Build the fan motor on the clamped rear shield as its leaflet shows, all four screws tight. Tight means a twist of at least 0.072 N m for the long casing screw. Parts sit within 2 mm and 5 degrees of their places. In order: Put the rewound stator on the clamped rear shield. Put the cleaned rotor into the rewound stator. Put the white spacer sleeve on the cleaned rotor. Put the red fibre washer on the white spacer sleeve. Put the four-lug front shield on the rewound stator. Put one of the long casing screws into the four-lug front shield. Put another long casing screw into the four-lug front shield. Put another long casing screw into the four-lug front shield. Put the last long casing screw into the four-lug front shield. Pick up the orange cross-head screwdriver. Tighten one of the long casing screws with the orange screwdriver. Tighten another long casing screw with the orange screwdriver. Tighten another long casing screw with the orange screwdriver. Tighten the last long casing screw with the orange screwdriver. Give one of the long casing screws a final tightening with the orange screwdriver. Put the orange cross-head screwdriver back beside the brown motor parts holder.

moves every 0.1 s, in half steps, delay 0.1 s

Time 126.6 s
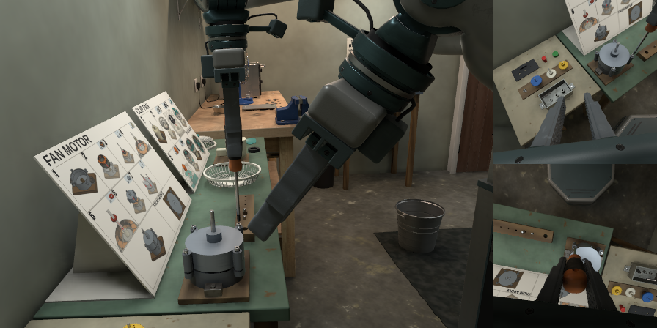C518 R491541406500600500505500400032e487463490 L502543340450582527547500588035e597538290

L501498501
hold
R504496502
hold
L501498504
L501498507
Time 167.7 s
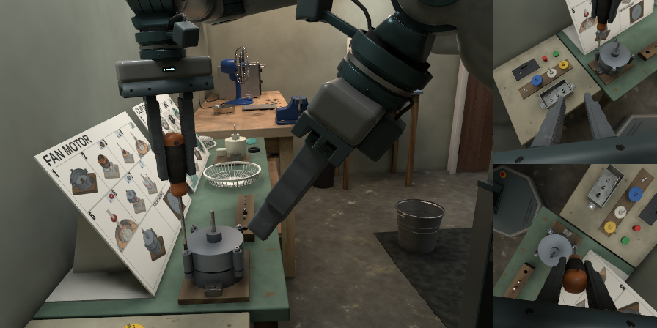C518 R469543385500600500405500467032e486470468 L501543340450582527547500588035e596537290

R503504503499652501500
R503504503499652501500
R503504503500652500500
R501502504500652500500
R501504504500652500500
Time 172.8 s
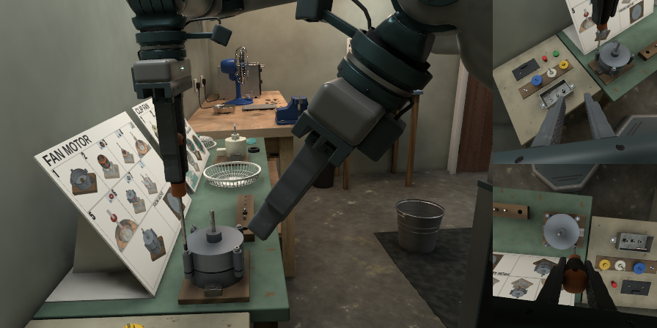C518 R469544385500600500483500401032e486467468 L501543340450582527547500588035e596537290

R501504504500654500500
R501504504499654501500
R501504504499654501500
R501504504500652500500
R501504504500652500500
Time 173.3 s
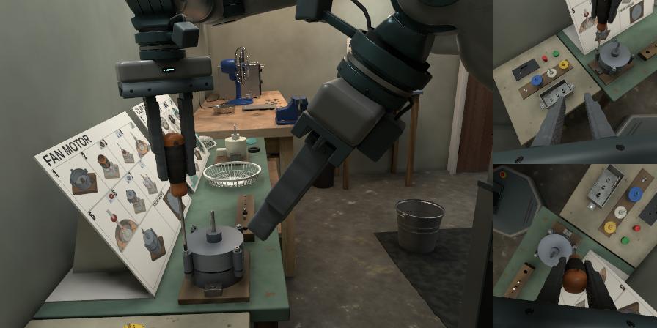C518 R469544384500600500406500467032e486470468 L501543340450582527547500588035e596537290

R503504503500652500500
R503504503500654500500
R503504503500654500500
R504504504500654500500
R504504504499652501500
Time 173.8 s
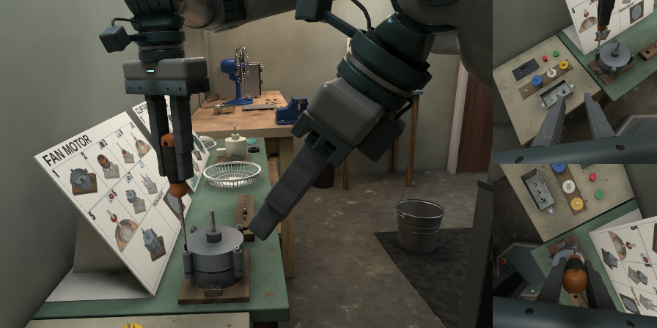C518 R469544385500600500425500567032e487474468 L501543340450582527547500588035e596537290

R504504504499652501500
R503504503500652500500
R503504503499652499500
R503504503499652499500
R503504503500654500500
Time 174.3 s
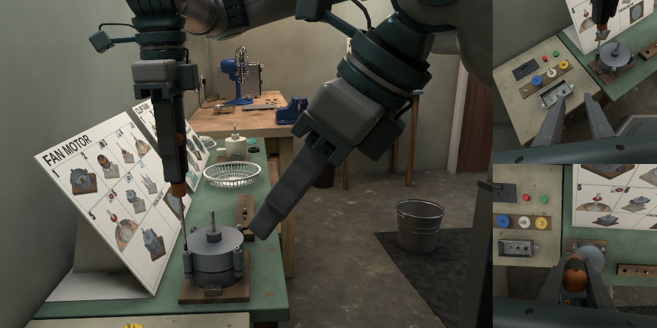C518 R469544385500600500521500598032e488478468 L501543340450582527547500588035e596537290

R503504503500654500500
R503504503500650500500
R503504503500614500500
R503504503500568500500
hold
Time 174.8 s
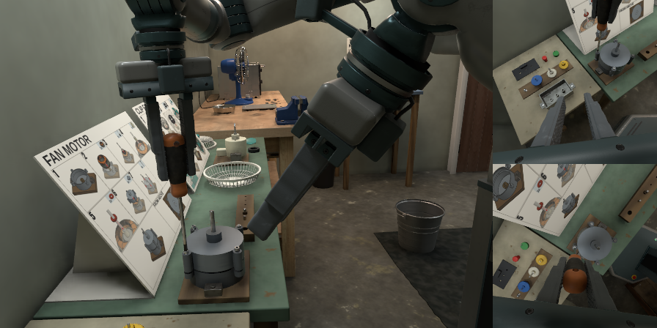C518 R469544385500600501593500538032e489483467 L501543340450582527547500588035e596537290

hold
hold
hold
R503496503500496500500
R503488503500484500500
R503488503500444500500
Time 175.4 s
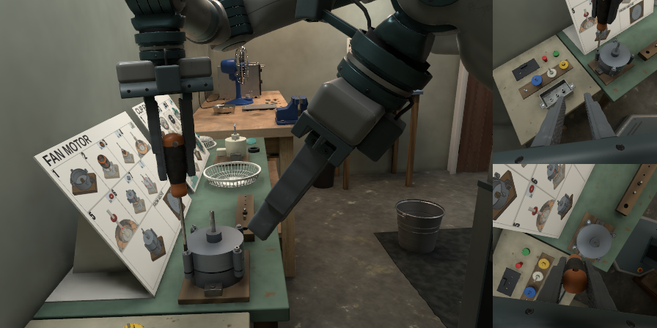C518 R469544385500600501595500532032e489483467 L501543340450582527547500588035e596537290

R503488503500402500500
R503492503500368500500
R503496503499356499500
R501498501499352499500
R500498503497350500500
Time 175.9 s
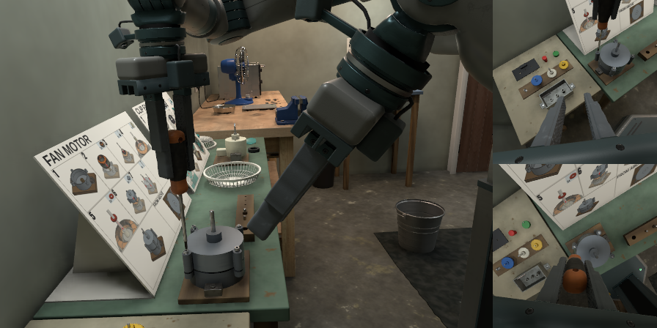C518 R469542385500600501557499582032e488479467 L501543340450582527547500588035e596537290

R501498501497350500500
R500496503499350501500
R503498503500350500500
R503498503500350500500
R503498503500350500500
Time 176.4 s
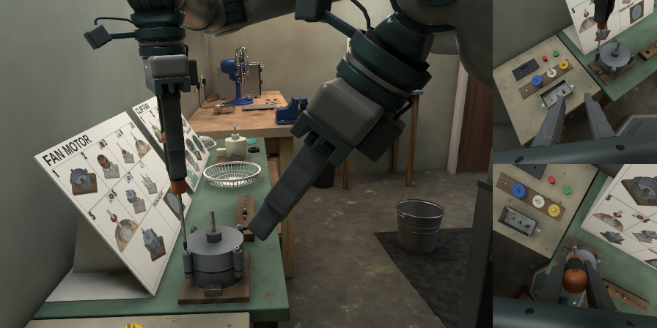C518 R469542385500600500457500590032e487475468 L501543340450582527547500588035e596537290

R501498501500350500500
R503498503500350500500
R503498503500350500500
R501496501500350500500
R501498501500350500500
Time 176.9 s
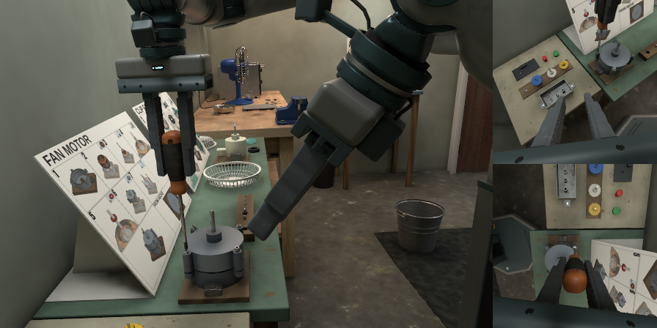C518 R469543385500600500400500506032e487471468 L501543340450582527547500588035e596537290

R503498503500350500500
R503498503500350500500
R503498503500350500500
R503498503500350500500
R503498503500348500500
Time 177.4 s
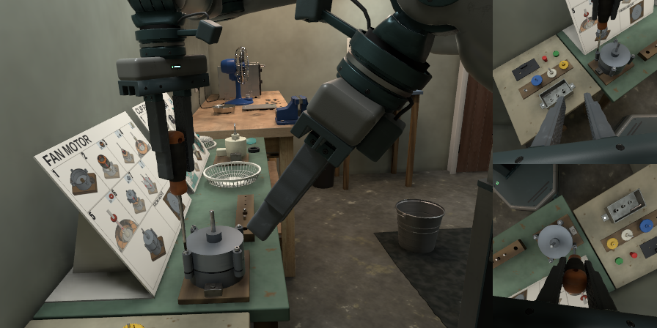C518 R469543385500600500445500416032e486468468 L501543340450582527547500588035e596537290

R503498503501348499500
R503498503500354500500
R503502503500396500500
R503508503500450500500
R501508504500526500500
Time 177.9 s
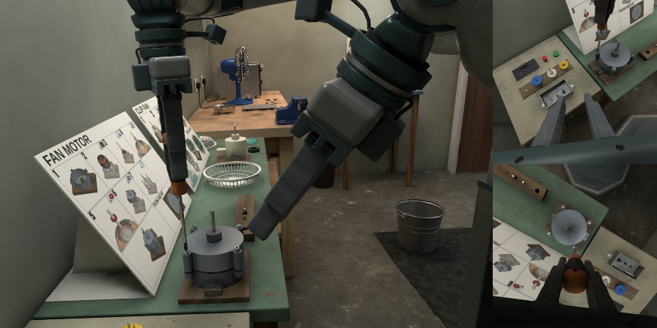C518 R469543385500600500542500409032e486466468 L501543340450582527547500588035e596537290

R503506503500586500500
R503504503500628500500
R501504501500644500500
R501504501500650500500
R501504501500652500500
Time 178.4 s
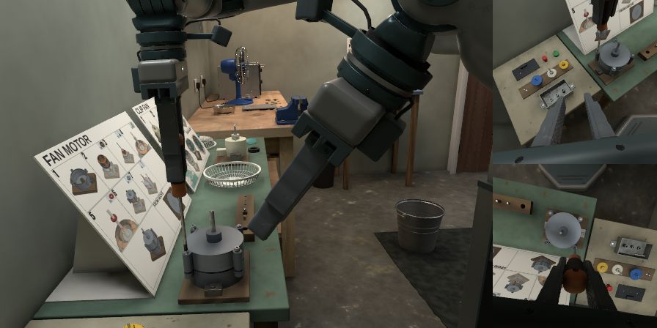C518 R469544385500600500493500400032e486468468 L501543340450582527547500588035e596537290

R501504504500654500500
R501504504499654501500
R501504504499652501500
R501504504499652501500
R503504503500652500500
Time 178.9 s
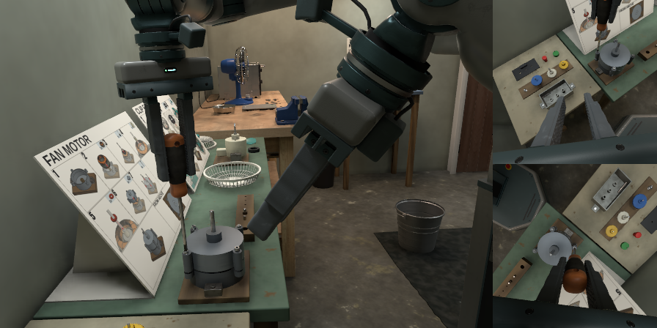C518 R469544384500600500410500457032e487470468 L501543340450582527547500588035e596537290

R503504503500654500500
R503504503500654500500
R501504504500652500500
R501504504499652501500
R504504504499652501500
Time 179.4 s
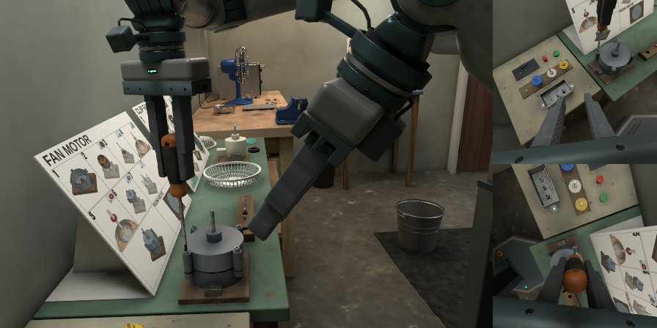C518 R469544384500600501419500558032e487474467 L501543340450582527547500588035e596537290

R504504504499652501500
R503504503500654500500
R503504503499654499500
R503504503499654499500
R503504503500652500500
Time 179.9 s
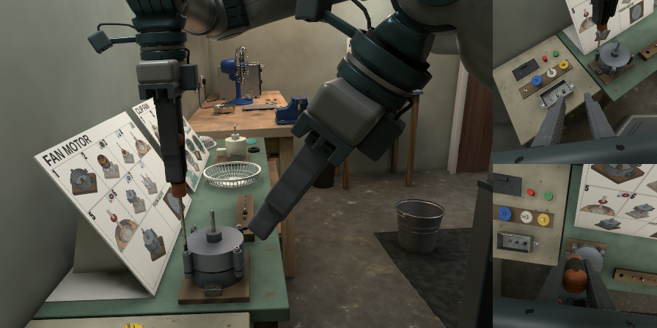C518 R469544385500600500511500599032e488478468 L501543340450582527547500588035e596537290

R503504503500652500500
R503504503500650500500
R503504503500614500500
R503504503500568500500
hold
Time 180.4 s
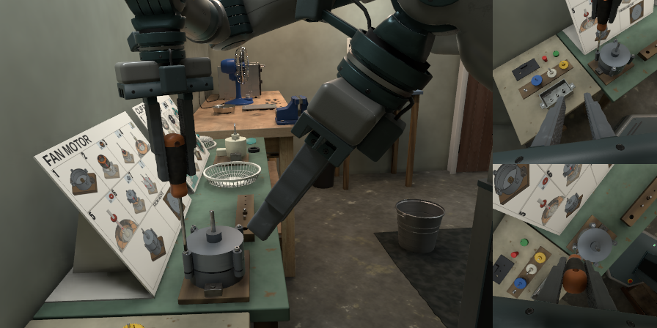C518 R469544385500600500591500542032e489483467 L501543340450582527547500588035e596537290

hold
hold
hold
R503496503500496500500
R503488503500482500500
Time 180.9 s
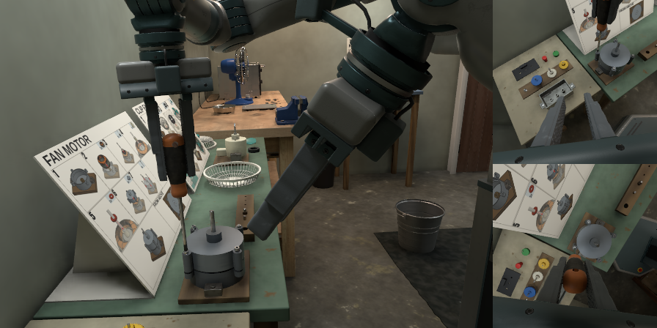C518 R469544385500600500595500531032e490484467 L501543340450582527547500588035e596537290

R503488503500444500500
R503488503500402500500
R503492503499370501500
R503496503499356501500
R501498501499350499500
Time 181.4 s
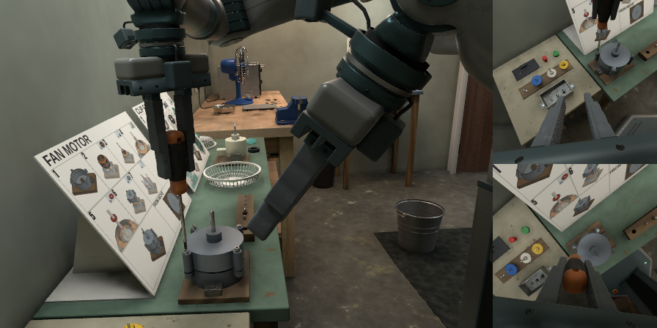C518 R469543385500600500565500576032e489481467 L501543340450582527547500588035e596537290

R500498503500350500500
R500498503500350500500
R501498501499350501500
R503496503500350500500
R503498503499350499500
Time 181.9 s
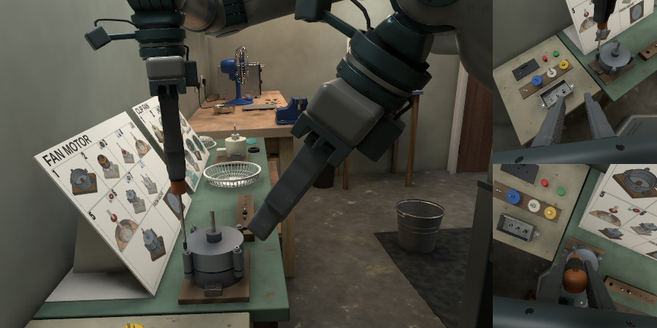C518 R469543385500600500466500594032e488476468 L501543340450582527547500588035e596537290

R503498503500350500500
R501498501500350500500
R501498501500350500500
R504498502500350500500
R503498503500350500500
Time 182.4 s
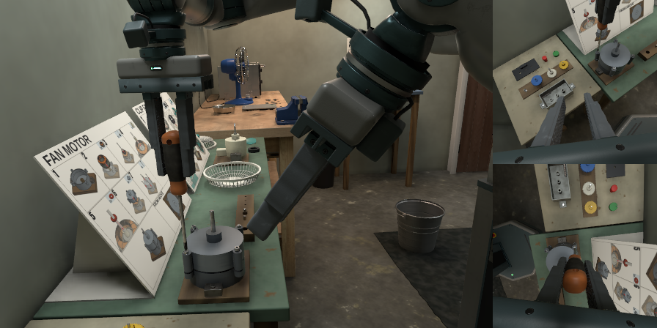C518 R469543385500600500401500517032e487472468 L501543340450582527547500588035e596537290

R503498503500350500500
R503498503500350500500
R503498503500350500500
R503498503500350500500
R503498503500350500500
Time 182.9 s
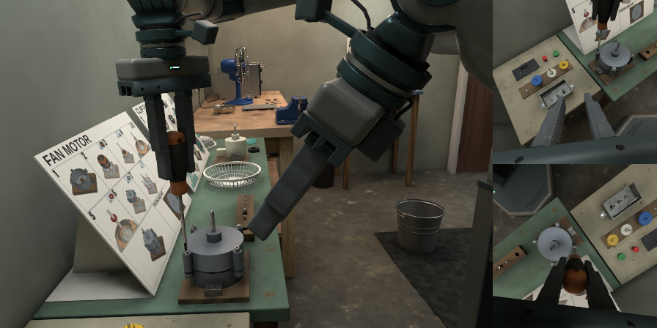C518 R469543385500600500437500422032e486469468 L501543340450582527547500588035e596537290

R503496503500350500500
R503498503500350500500
R503498503500354500500
R501504501500396500500
R500508503500450500500
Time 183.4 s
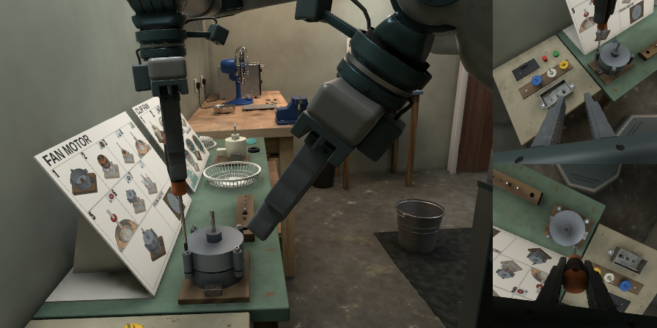C518 R469543385500600500535500406032e486467468 L501543340450582527547500588035e596537290

R500508503500526500500
R503506503500586500500
R503504503500626500500
R503504503500644500500
R503504503500650500500
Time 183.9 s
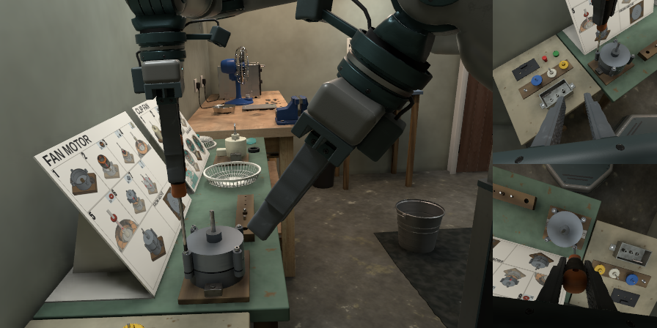C518 R469544385500600500503500400032e486467468 L501543340450582527547500588035e596537290

R503504503500652500500
R503504503500652500500
R501504504500652500500
R501504504500652500500
R501504504500654500500
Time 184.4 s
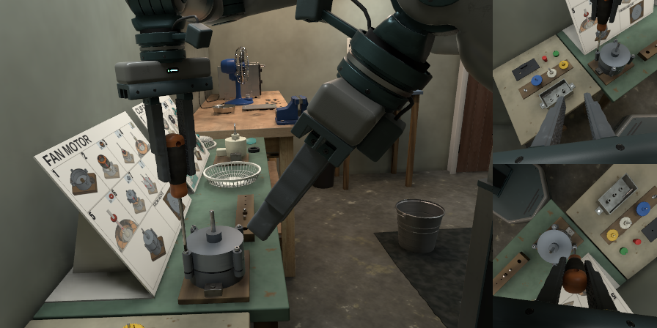C518 R469544384500600500415500448032e486470468 L501543340450582527547500588035e596537290

R503504503500654500500
R503504503500654500500
R503504503500652500500
R503504503499652501500
R503504503499652501500
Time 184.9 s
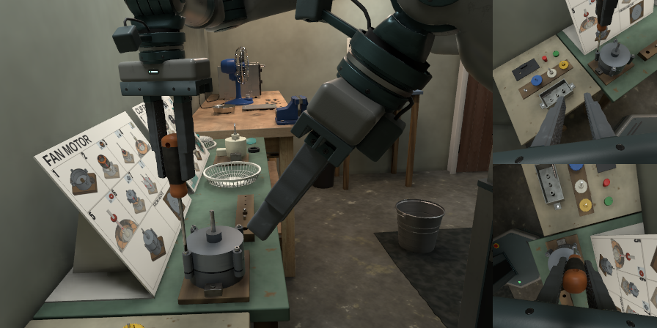C518 R469544385500600501413500549032e487473467 L501543340450582527547500588035e596537290

R503504503499652501500
R501504504499652499500
R501504504499652499500e507532499
R503504503499652501500
R503504503500652500500
